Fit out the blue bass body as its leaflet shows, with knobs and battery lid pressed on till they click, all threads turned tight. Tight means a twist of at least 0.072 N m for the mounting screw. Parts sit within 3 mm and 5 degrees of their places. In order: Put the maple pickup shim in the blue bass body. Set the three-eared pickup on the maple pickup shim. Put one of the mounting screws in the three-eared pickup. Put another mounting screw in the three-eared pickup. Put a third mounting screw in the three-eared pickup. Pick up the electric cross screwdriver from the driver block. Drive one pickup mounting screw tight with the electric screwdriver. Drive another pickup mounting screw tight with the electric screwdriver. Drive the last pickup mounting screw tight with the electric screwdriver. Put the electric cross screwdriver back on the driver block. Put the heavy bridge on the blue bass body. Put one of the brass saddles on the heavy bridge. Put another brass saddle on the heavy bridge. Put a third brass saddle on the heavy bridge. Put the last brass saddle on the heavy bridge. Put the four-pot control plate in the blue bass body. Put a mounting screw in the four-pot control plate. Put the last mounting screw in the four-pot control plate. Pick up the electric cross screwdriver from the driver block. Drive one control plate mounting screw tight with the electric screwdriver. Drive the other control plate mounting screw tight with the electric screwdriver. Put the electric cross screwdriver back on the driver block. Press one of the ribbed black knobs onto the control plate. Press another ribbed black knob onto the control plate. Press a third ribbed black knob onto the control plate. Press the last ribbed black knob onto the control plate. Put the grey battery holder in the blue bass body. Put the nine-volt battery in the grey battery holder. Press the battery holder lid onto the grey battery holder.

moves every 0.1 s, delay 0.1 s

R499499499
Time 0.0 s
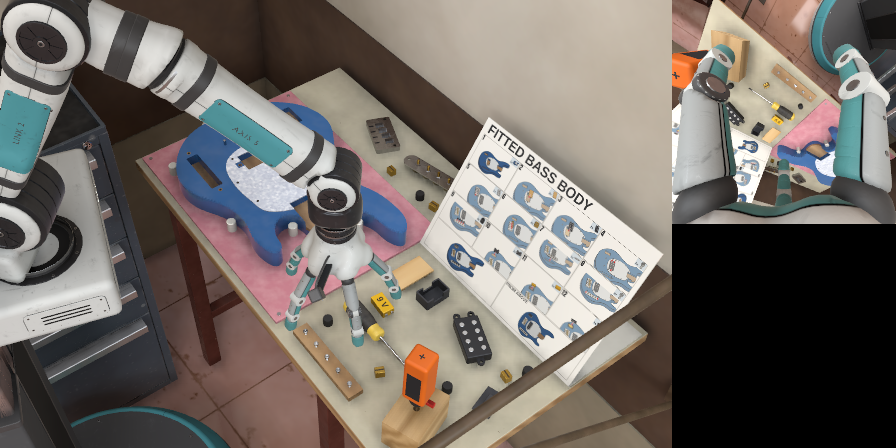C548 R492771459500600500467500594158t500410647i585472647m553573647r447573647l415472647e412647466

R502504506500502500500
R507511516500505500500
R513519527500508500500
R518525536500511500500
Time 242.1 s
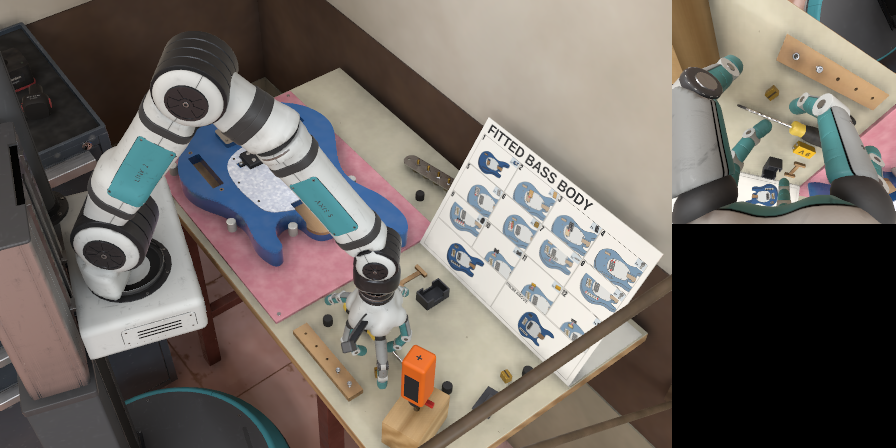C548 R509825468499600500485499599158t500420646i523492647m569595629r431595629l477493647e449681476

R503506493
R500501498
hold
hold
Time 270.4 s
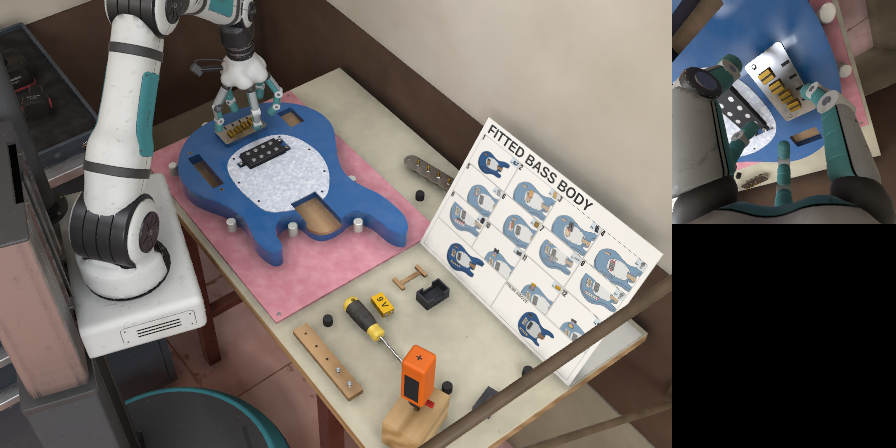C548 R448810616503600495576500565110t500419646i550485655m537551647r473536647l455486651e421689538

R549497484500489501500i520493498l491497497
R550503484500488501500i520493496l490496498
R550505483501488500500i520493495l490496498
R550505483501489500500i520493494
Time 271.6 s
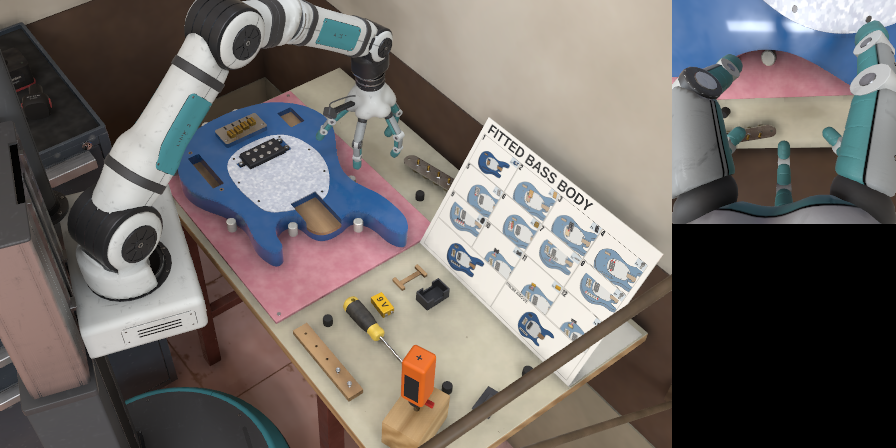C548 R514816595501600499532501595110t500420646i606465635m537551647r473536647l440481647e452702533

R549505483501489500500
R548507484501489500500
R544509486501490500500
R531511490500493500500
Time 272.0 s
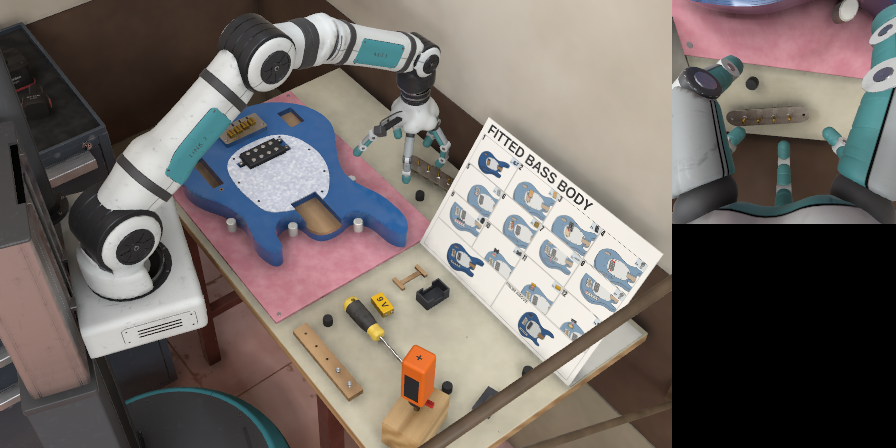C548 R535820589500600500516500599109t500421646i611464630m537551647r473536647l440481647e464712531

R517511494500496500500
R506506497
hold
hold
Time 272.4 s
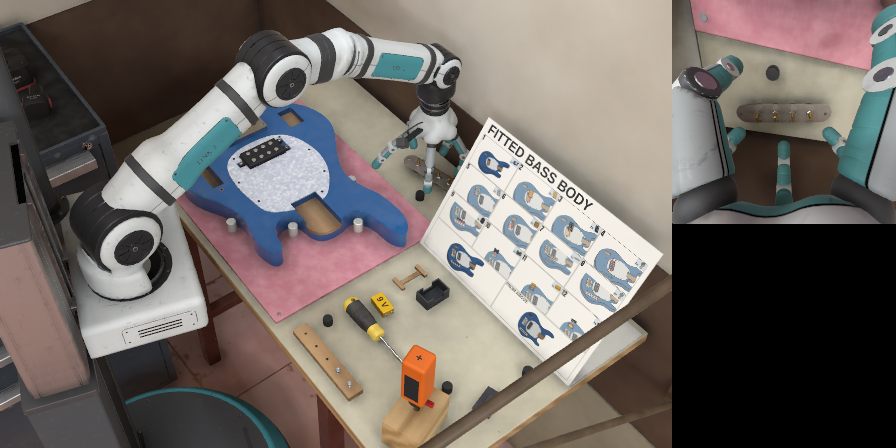C548 R540823587499600500512500599109t500421646i611464630m537551647r473536647l440481647e467717531

hold
hold
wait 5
R499509498t500499500
R499518499
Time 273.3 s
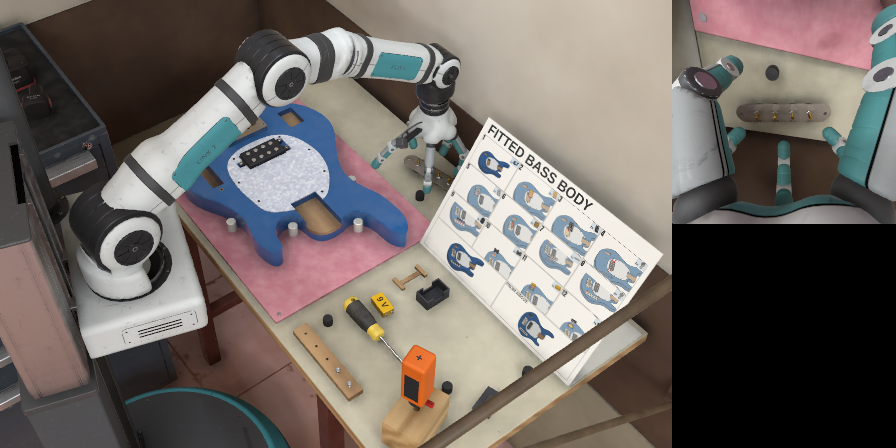C548 R540825587500600500513500599109t500420646i611464630m537551647r473536647l440481647e467718531

R500520499500499500500
R500514499
R499507498
hold
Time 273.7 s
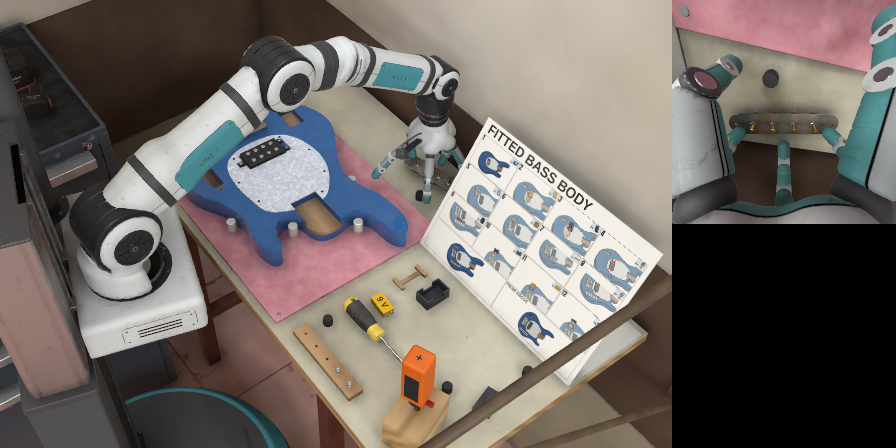C548 R540831587500600500512500599110t500420646i611464630m537551647r473536647l440481647e468721532

R499499499
hold
Rm494492500l509503500
hold
hold
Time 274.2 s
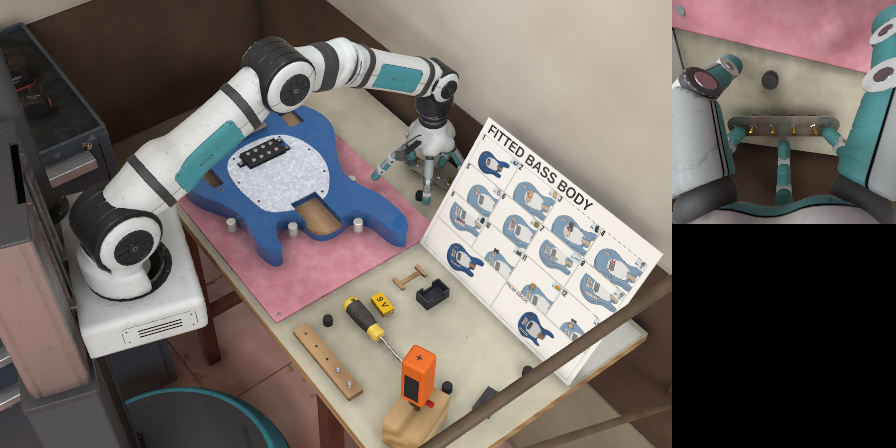C548 R540832587500600500512500599107t500420646i611464630m534548647r473536647l444482647e468721532

hold
Rm498497500l505502499
Rm497495500l507502499
Rt500499501m496494500l509503499
Rm495493499l509503499
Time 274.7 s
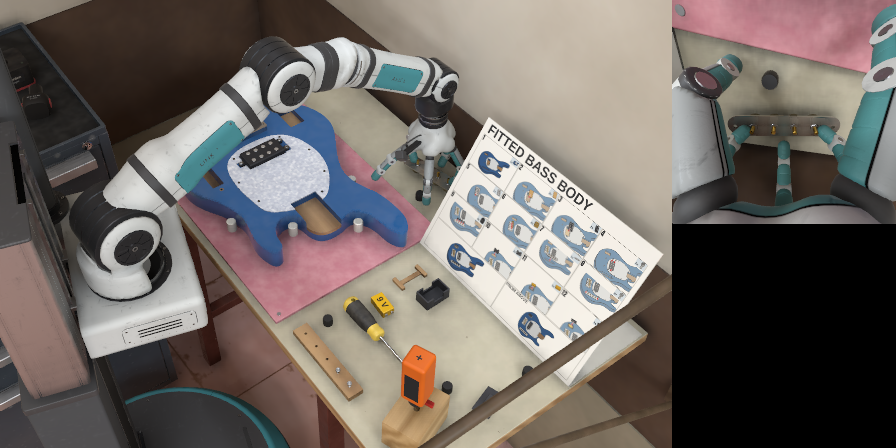C548 R540832587500600500512500599105t500419647i611464630m533543647r473536647l449482647e468721532

Rt500499500m493493499l509505499
Rm492494499l508506499
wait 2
R500487499
R498473499
R489462498501501499500
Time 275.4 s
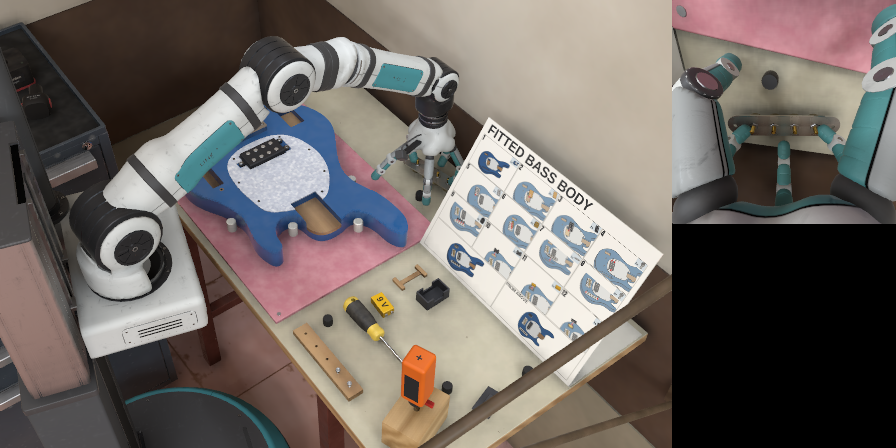C548 R540826587500600500512500599105t500418646i611464630m532544647r473536647l449483647e467718531

R478458498
R465465498500501500500
R454478497499502501500
R448488497500503501500
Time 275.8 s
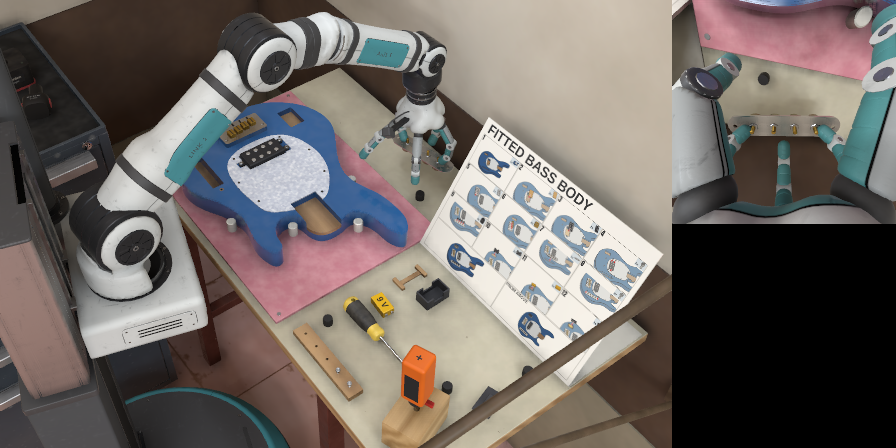C548 R528813587500600500514500599105t500418646i611464630m532544647r473536647l449483647e457702528

R446493497500503500500
R446495496500502500500
R446495496500502500500
R446495497500502501500
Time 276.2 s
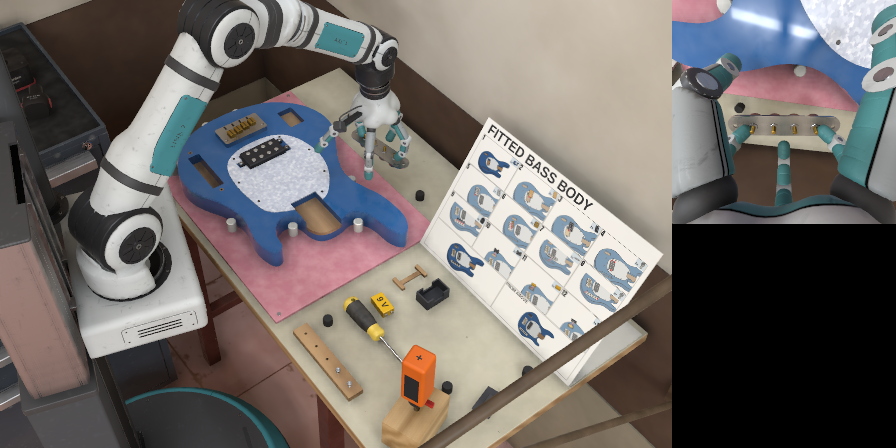C548 R502811586501600500518500598105t500418646i611464630m532544647r473536647l449483647e443689525

R446496497500502501500
R446496497500503501500
R446496497
R446496497500502500500
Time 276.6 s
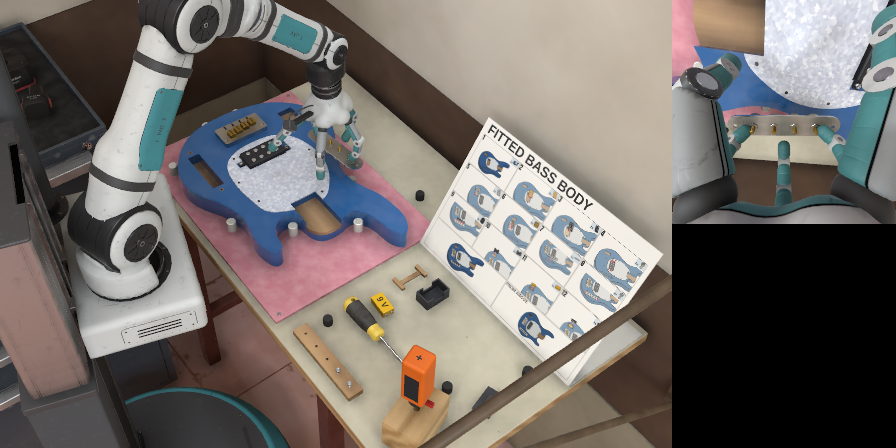C548 R478809585500600500521500598105t500418646i611464630m532544647r473536647l449483647e431682521

R446496496500503500500
R446495496
R446495496500502501500
R446496497500503501500
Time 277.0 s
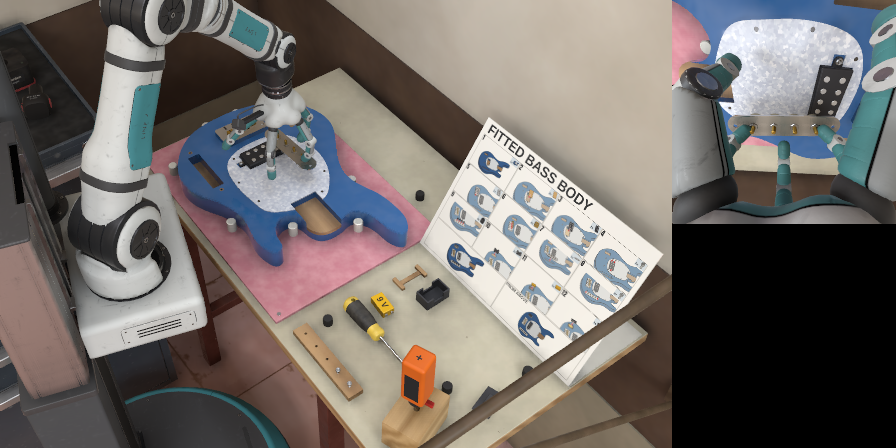C548 R454808584501600500525500597105t500418646i611464630m532544647r473536647l449483647e420676516

R446496497
R446497497500502501500
R447499497500502501500
R449504497500502501500
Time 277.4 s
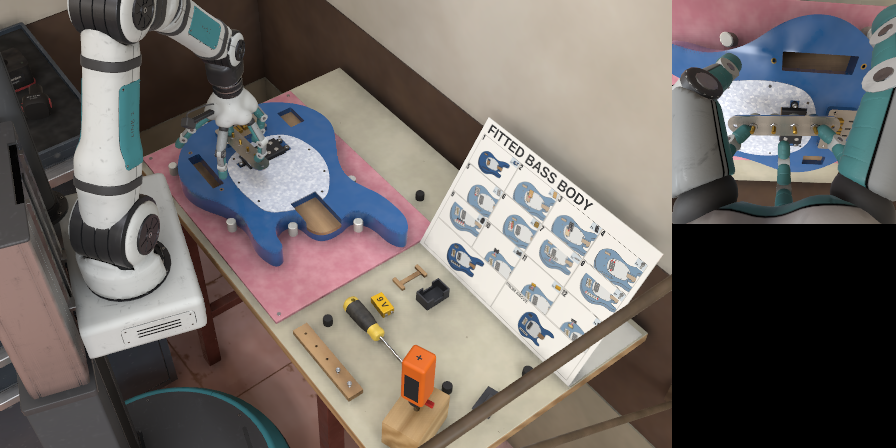C548 R430807583501600500529500596105t500418646i611464630m532544647r473536647l449483647e412674513

R455510498501502501500
R471516498
R488517499
R498511499
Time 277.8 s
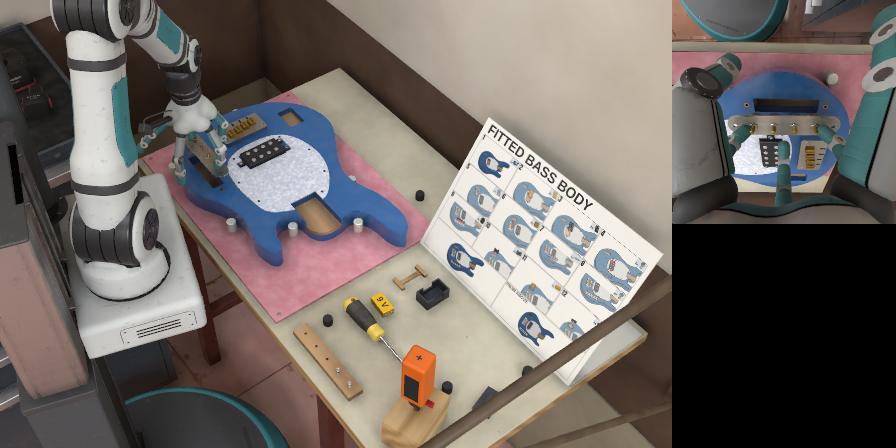C548 R417813583501600500530500595105t500418646i611464630m532544647r473536647l449483647e408675516

hold
hold
hold
hold
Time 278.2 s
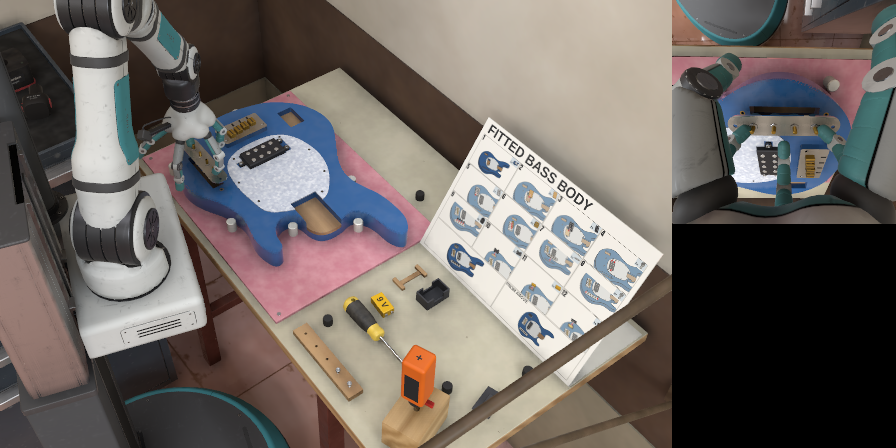C548 R417815583500600500530500595105t500418646i611464630m532544647r473536647l449483647e408675516

hold
hold
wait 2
R499504499500501500500
R499510499
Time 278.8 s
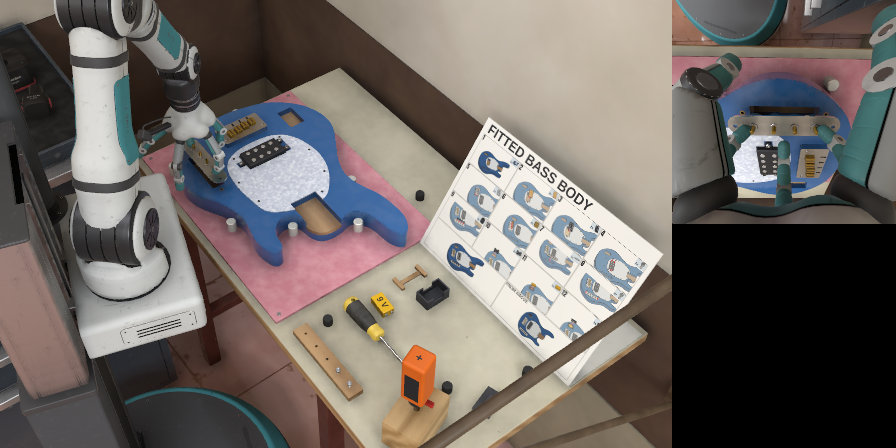C548 R417816583500600500531500595105t500418646i611464630m532544647r473536647l449483647e408675517

R499510499
R500507499
R500506499
R500506499
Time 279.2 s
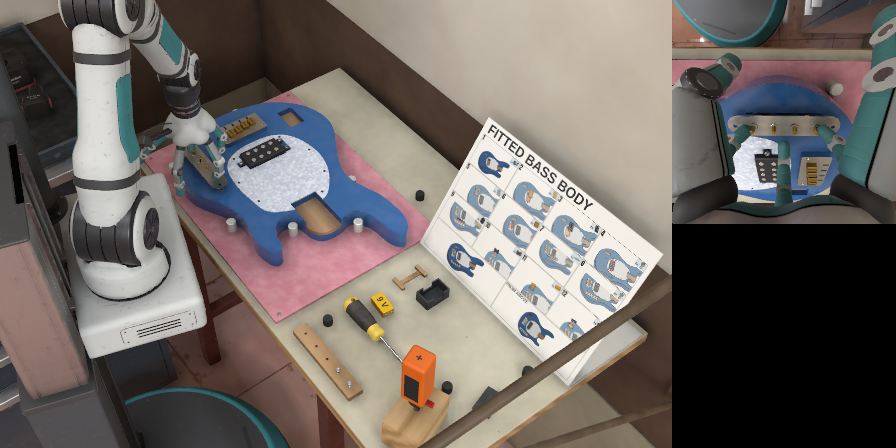C548 R417820583500600500531500595105t500418646i611464630m532544647r473536647l449483647e409677520

R500505499
R500504499
R500502499
hold
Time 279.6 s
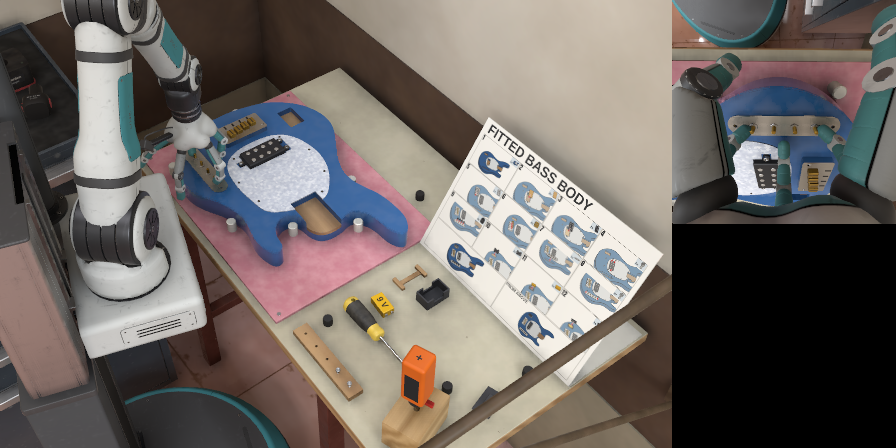C548 R417822583500600500531500595105t500418646i611464630m532544647r473536647l449483647e409678522

hold
Rm505506500l493498500
Rm506508500l490497500
Rm506508500l490497500
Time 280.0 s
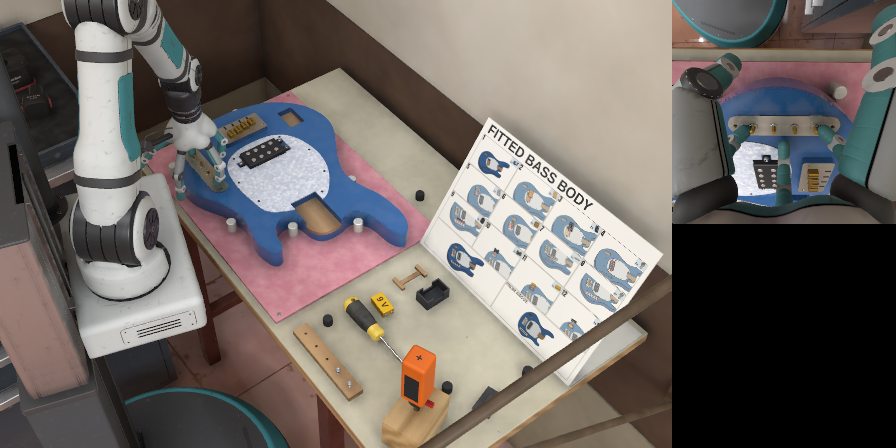C548 R417822583500600500531500595109t500418646i611464630m536549647r473536647l443481647e409678522

R500500499m503505500l494498500
Rm499500500l499500500
Rl502501500
hold
Rt500501500m499499500
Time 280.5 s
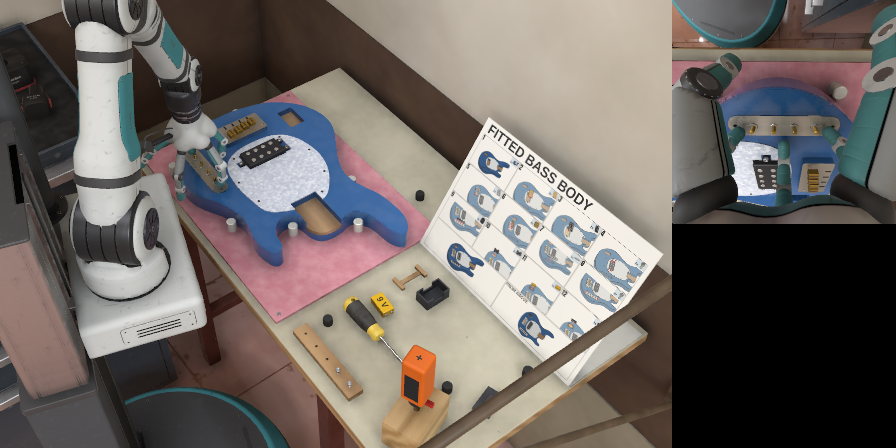C548 R417822583500600500531500595109t500420647i611464630m536550647r473536647l441481647e409678522

hold
Rt500501500
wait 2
R503489497t500501500
R508480493500501500500
R521480484500504500500
R535486476500506500500
